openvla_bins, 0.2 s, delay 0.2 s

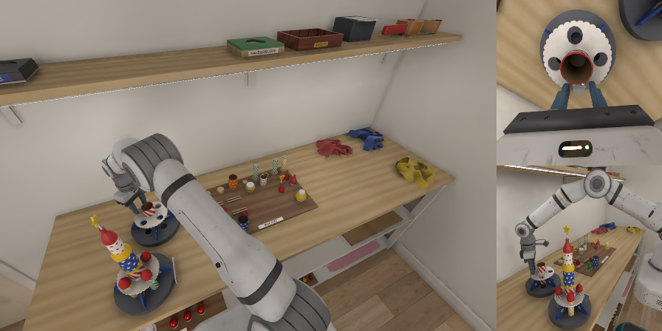R -441 168 852, 1 75 66, -36 62 -70, 38. Camera 1586, 0 -75 -66

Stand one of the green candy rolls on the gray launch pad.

141 113 123 128 122 123 88
